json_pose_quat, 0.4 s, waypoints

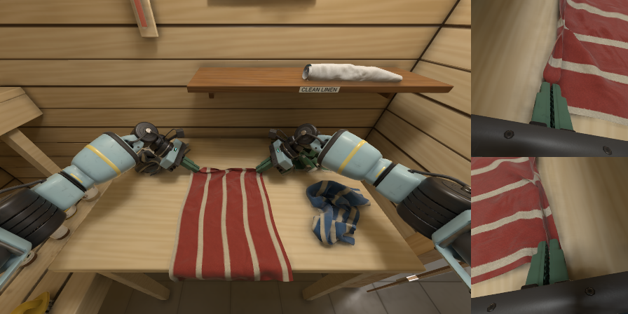R 637 -94 821, 1 68 -74, 100 -1 1, 3. L 640 155 822, 0 -67 -74, -100 1 -1, 2. Base. Head 0 42. Camera 215 0 1263, 74 0 -67, 0 -100 0
{"right": {"position": [0.637, -0.094, 0.821], "rotation": [0.252, -0.663, -0.656, -0.260], "gripper": 0.003}, "left": {"position": [0.640, 0.155, 0.822], "rotation": [0.253, 0.656, -0.664, 0.255], "gripper": 0.002}, "base": [0.000, 0.000, 0.000], "head": [-0.002, 0.732]}

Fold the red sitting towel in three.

{"right": {"position": [0.637, -0.095, 0.819], "rotation": [0.251, -0.662, -0.656, -0.260], "gripper": 0.000}, "left": {"position": [0.640, 0.155, 0.820], "rotation": [0.252, 0.656, -0.664, 0.255], "gripper": 0.001}, "head": [-0.004, 0.732]}
